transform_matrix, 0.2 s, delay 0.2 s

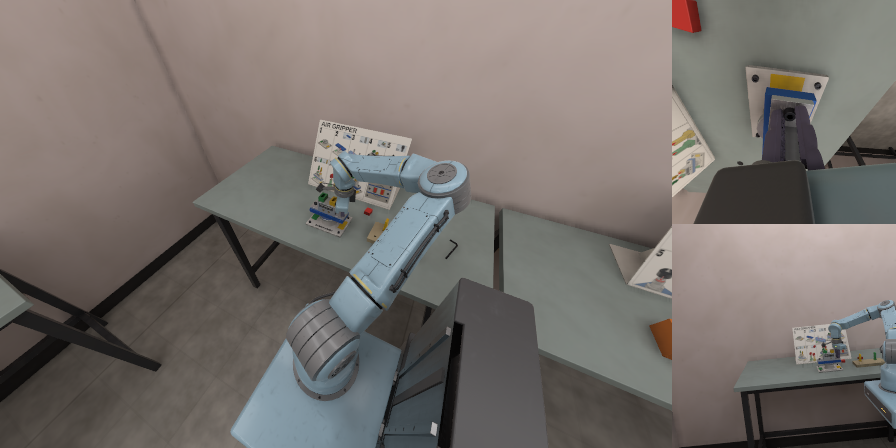R 233 -463 89, 1 0 -100, -34 94 -1, 12. Camera -24 112 684, 31 -61 -73, -89 -45 0
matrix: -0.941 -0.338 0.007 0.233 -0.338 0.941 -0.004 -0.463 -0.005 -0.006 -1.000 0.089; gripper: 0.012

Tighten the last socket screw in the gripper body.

matrix: -0.975 -0.224 0.002 0.230 -0.224 0.975 0.003 -0.461 -0.003 0.003 -1.000 0.089; gripper: 0.000
